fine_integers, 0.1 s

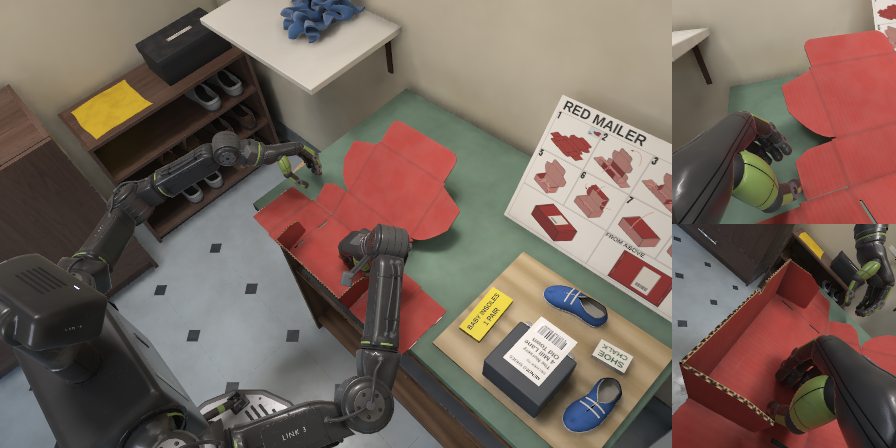R 548 -65 18, 2 1 -100, -3 100 1, 26, tips 16 26 124, 21 67 126, 4 68 125, -12 68 121, -28 71 110. L 634 198 69, 16 -55 -82, -99 -3 -17, 31, tips 15 -24 124, 21 -69 125, 4 -69 125, -12 -70 122, -28 -73 109. Base. Camera 222 -609 1025, 30 54 -79, 74 -66 -17
54759,-6466,1778,-488,31258,118,2602,1576,2641,12438,2141,6722,12561,405,6763,12536,-1227,6772,12133,-2789,7059,10961,63423,19802,6875,19234,-19621,7612,3066,1480,-2368,12416,2114,-6934,12488,450,-6935,12525,-1218,-7045,12169,-2783,-7257,10938,0,0,0

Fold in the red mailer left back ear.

54605,-6583,564,-498,31340,72,2303,1753,2870,12434,2136,6522,12462,407,6780,12535,-1225,6791,12138,-2800,7118,10959,66700,19955,4838,18538,-19875,9559,3068,1499,-2405,12435,2111,-6920,12490,453,-6863,12447,-1216,-7048,12165,-2779,-7272,10939,-1,-5,4
